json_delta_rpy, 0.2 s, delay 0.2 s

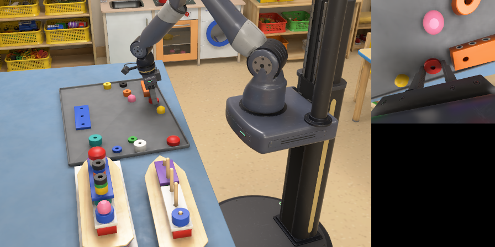R 359 -329 19, -17 2 -99, -15 -99 1, 40. Base. Camera 794 1232 865, -29 -81 -51, -94 34 0

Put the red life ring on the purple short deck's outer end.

{"arm": {"position": {"x": 3.2, "y": 16.6, "z": 20.3}, "grip": 0.27}}
